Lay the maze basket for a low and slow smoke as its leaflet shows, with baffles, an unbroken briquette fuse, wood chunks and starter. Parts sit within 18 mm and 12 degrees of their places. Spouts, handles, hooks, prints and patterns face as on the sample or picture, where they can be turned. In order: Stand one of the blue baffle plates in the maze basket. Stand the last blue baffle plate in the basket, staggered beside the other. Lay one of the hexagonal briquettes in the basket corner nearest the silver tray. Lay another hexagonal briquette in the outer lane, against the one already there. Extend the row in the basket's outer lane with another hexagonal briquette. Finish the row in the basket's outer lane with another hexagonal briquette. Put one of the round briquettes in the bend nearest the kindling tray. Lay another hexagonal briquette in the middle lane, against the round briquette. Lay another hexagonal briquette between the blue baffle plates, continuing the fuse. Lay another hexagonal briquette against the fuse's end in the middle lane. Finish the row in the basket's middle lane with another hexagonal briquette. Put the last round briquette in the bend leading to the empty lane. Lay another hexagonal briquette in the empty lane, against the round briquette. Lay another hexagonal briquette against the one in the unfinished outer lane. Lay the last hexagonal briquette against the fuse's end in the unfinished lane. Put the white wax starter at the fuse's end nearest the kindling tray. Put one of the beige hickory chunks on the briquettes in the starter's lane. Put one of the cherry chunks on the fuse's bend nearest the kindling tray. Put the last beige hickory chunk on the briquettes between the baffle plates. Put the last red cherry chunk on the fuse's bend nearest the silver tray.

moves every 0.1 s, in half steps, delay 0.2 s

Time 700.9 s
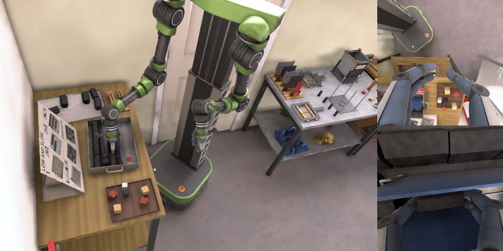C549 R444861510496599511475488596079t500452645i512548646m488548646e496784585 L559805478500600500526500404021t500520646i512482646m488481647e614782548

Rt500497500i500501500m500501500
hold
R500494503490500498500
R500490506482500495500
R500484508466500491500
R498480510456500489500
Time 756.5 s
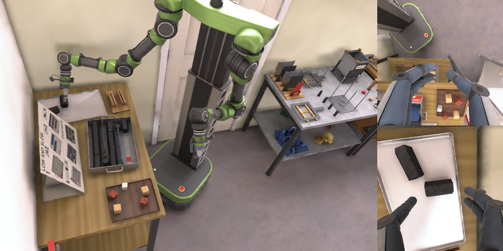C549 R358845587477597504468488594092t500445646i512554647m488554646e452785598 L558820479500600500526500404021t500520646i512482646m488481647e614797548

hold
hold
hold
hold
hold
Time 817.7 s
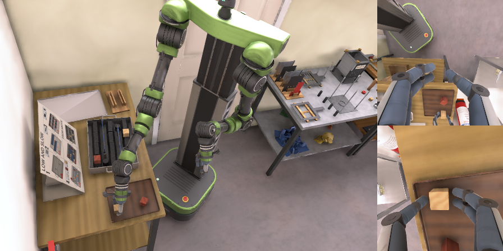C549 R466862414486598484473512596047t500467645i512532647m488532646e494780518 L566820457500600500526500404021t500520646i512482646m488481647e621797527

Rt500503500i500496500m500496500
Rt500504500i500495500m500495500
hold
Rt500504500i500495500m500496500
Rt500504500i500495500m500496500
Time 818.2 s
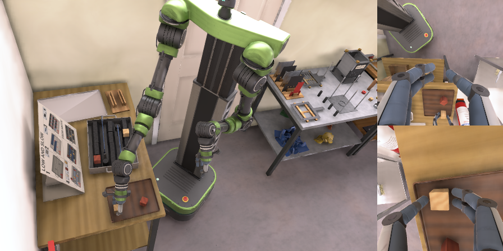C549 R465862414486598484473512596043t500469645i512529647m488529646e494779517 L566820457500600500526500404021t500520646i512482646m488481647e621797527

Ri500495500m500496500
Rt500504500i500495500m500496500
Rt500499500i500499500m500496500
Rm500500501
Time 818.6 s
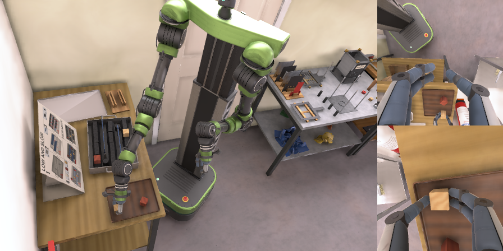C549 R465862414486598484473512596034t500473645i512524647m488525646e494779517 L566820457500600500526500404021t500520646i512482646m488481647e621797527

Rt500504499i500496499m500498499
Rt500510498i500493498m500495498
Rt500512497i500492497m500492497
R501494501i500492498
R501472501i500491498m500492498
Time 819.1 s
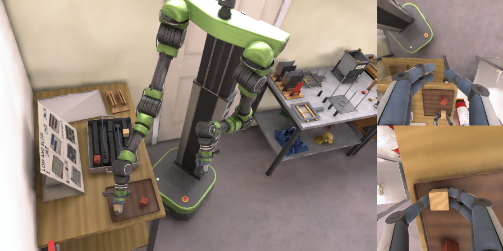C549 R466862414486598484473512596031t500475645i512523647m488523646e494779517 L566820457500600500526500404021t500520646i512482646m488481647e621797527

R500448506
R497426523
R490420548
R482432586
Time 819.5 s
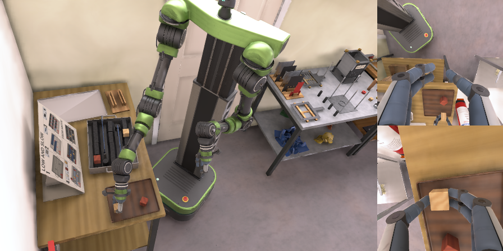C549 R466857414486598484473512595031t500475645i512523647m488523646e494781519 L566820457500600500526500404021t500520646i512482646m488481647e621797527

R473450620
R470464645
R465470658500502500500
R465472660
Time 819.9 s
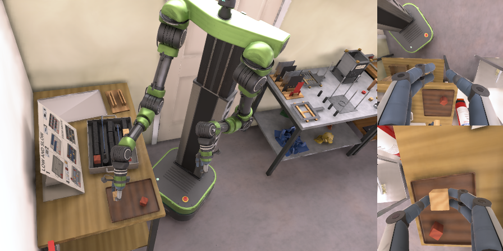C549 R462847428486598484473512596031t500475645i512523647m488523646e496789532 L566820457500600500526500403021t500520646i512482646m488481647e621797527

R465474660
R465474660
R465474660501500499500
R465474660
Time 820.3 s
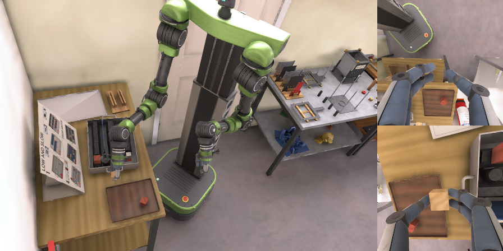C549 R456842453486598483474512596031t500475645i512523647m488523646e501797553 L566820458500600500526500403021t500520646i512482646m488481647e621797527

R465474660
R466474659
R468478652
R473496631
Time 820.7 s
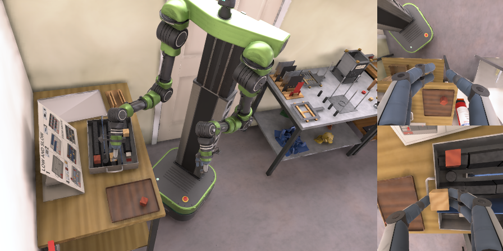C549 R450838479486598483474513596031t500475645i512523647m488523646e508800569 L566820457500600500526500403021t500520646i512482646m488481647e621797527

R478518604
R487540568
R493552537
R498542516
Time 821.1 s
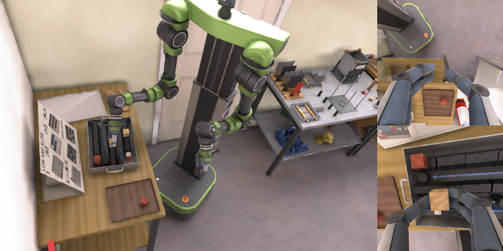C549 R446838500486598484474512596031t500475645i512523647m488523646e516800577 L566820458500600500526500404021t500520646i512482646m488481647e621797527

hold
R500508503
hold
hold
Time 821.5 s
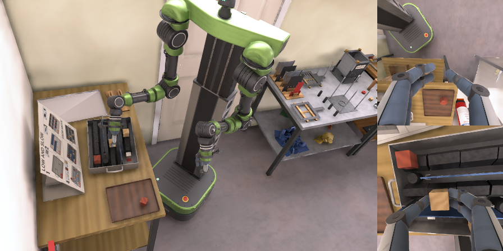C549 R445844503486598484474512596031t500475645i512523647m488523646e518800578 L566820457500600500526500404021t500520646i512482646m488481647e621797527

hold
R500514500501502501500
R501530499503504503500
R501542499
R500544500500504503500
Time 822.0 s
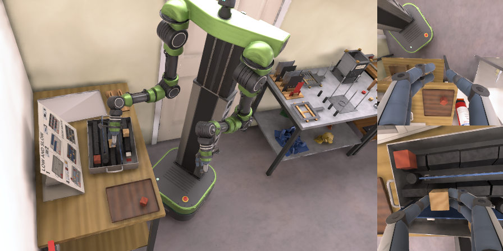C549 R445845503486598485474511596031t500475645i512523647m488523646e518800578 L566820457500600500526500403021t500520646i512482646m488481647e621797527

R501532501
hold
hold
hold
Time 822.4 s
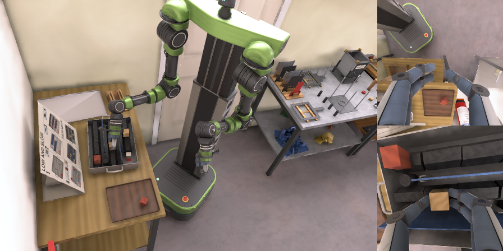C549 R445852502485598485476511596031t500475645i512523647m488523646e519800579 L566820457500600500526500404021t500520646i512482646m488481647e621797527

hold
Rt500505499i500495499m500496500
Rt500501500i500500501m500499500
Rt500498500i500502500m500502500
Rt500497500i500503500m500503500
Rt500497500i500504500m500504500
Ri500503500
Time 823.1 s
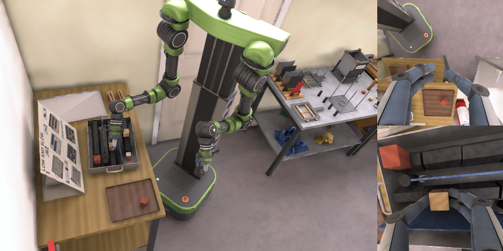C549 R445852502484598485476511596033t500474645i512524647m488524647e519800579 L566820458500600500526500404021t500520646i512482646m488481647e621797527

Ri500504500m500503500
hold
R501486501t500499500
R501466501
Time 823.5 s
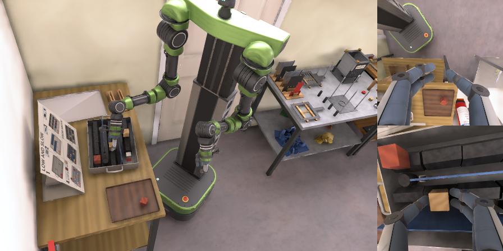C549 R445852502484598485476511596039t500471645i512527647m488528647e519800579 L566820457500600500526500404021t500520646i512482646m488481647e621797527

R503446500
R504434496500498500500
R518440478503490500500
R535456450506480500500
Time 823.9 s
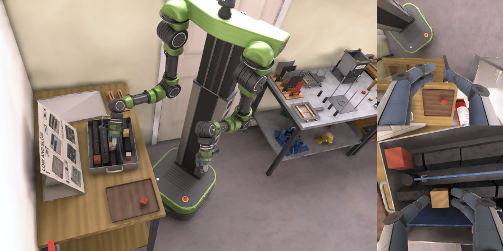C549 R445848502484598485476511596041t500470645i512529647m488529647e519800579 L566820457500600500526500404021t500520646i512482646m488481647e621797527

R559476419507468502500
R578488393508458503500
R589496379510452504500
R595496371510448504500
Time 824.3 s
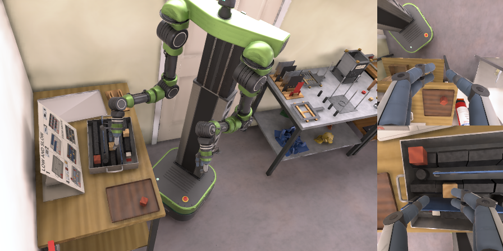C549 R448841498485598486470509595042t500470645i512529647m488529647e515800577 L566820458500600500526500404021t500520646i512482646m488481647e621797527

R595498368510446504500
R597498367508446506500
R598498368508446506500
R598498368507446507500
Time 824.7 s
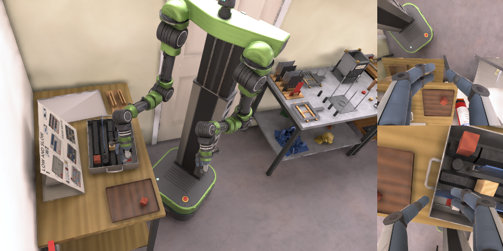C549 R464840475486598488442501582042t500470645i512529647m488529647e508800568 L566820457500600500526500404021t500520646i512482646m488481647e621797527

R598500368507448507500
R598504368505448509500
R596508372504448507500
R591514378503450509500
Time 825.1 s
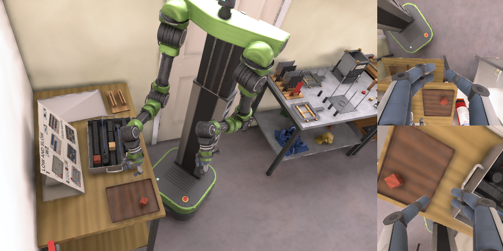C549 R480840453485598489421495561042t500470645i512529647m488529647e503797551 L566820457500600500526500404021t500520646i512482646m488481647e621797527

R576524400501458507500
R553536431501472504500
R529536464500484503500
R513524485
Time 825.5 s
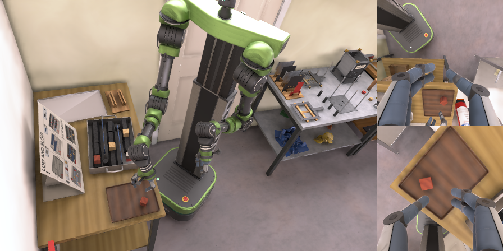C549 R495843433483598488408489536042t500470645i512529647m488529647e504790531 L566820457500600500526500404021t500520646i512482646m488481647e621797527

hold
hold
R500500503
R500500503
